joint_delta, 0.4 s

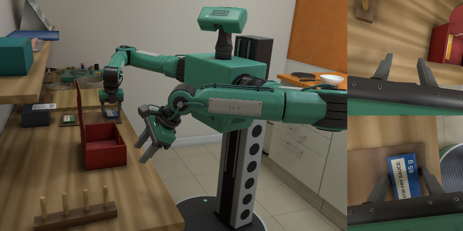R joints 100 63 -100 125 -92 100 -17, 451 -331 25, -5 -25 -97, -98 20 0, 66. L joints 126 69 -120 114 104 -55 36, 582 310 131, 40 -38 -83, -16 -92 35, 49. Torso joints 524. Base. Camera 916 1039 538, -48 -80 -34, -86 50 4

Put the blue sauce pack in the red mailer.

R500501500500499500499494 B500500500
